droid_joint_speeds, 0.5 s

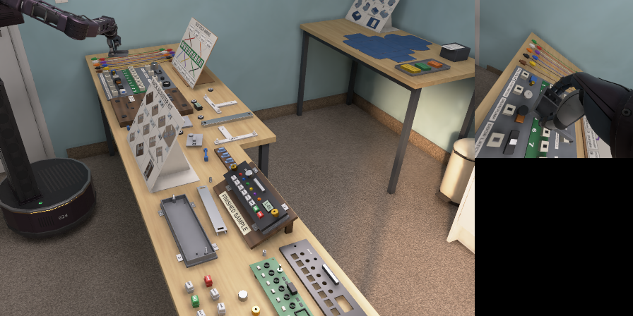R joints 54 51 -74 98 77 -45 -18, 490 -133 952, 0 0 -100, 53 85 1, 54, tips 13 7 104, 21 73 105, 6 74 105, -8 34 48, -17 32 45. Torso joints 791. Base. Camera -315 -2235 1707, 51 66 -55, 79 -61 0

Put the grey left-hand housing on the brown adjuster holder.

[-0.29, 0.26, 0.14, 0.25, -0.98, 0.04, 1.46, 0.51, 0.000, 0.000, 0.000, 0.000, 0.000, 0.000, 0.000, 0.000, 0.000, 0.000, 0.000, 0.000, 0.000, 0.000, 0.000, 0.001, 0.000, 0.000, 0.000]
